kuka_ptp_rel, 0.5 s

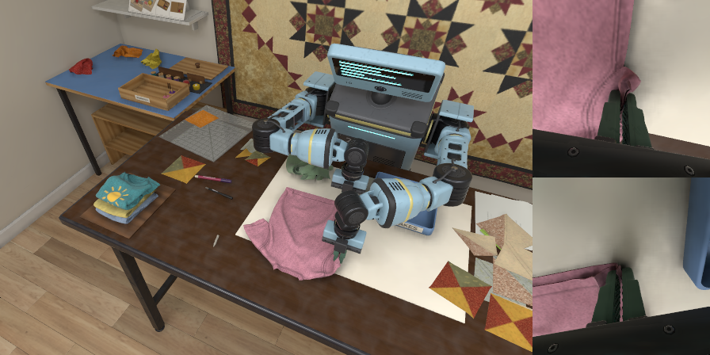R joints 124 15 -85 113 -94 95 -87, 418 3 19, 16 1 -99, -9 100 0, 5. L joints 129 9 -95 59 -84 88 -126, 635 56 19, 6 -1 -100, -7 100 -1, 5. Torso joints 348. Base. Camera 1265 152 900, -65 -35 -68, -46 89 -1

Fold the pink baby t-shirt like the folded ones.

R: PTP_REL {A1 0.66, A2 0.62, A3 1.09, A4 0.78, A5 0.69, A6 0.19, A7 0.21}
R: GRIP(6.9)
L: PTP_REL {A1 1.47, A2 -0.58, A3 0.98, A4 -0.85, A5 0.78, A6 1.37, A7 -0.15}
L: GRIP(6.2)
